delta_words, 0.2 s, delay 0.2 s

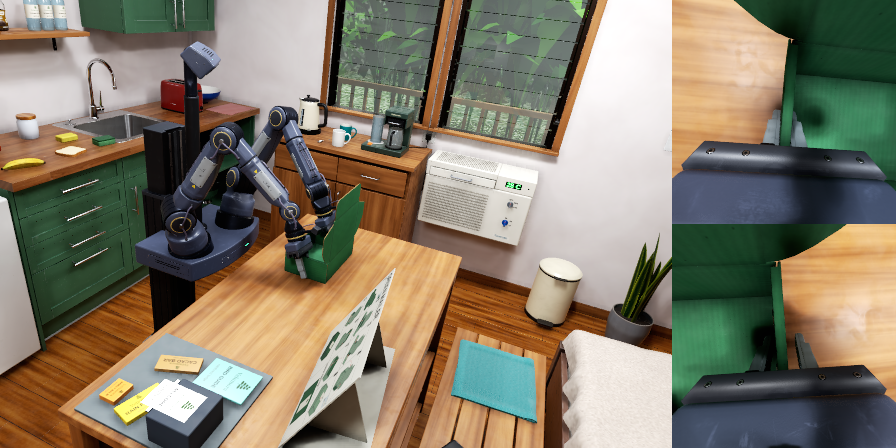R -16 877 1385, 33 91 -26, -39 -12 -91, 31. L 84 876 1610, 40 90 -17, -40 0 -92, 9. Base. Camera 899, 4 44 90, 99 -10 0

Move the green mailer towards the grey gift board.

R right 8 up 5 away 7 tipaway 5 tipright 4 close 7 L right 2 down 13 tipaway 0 close 2
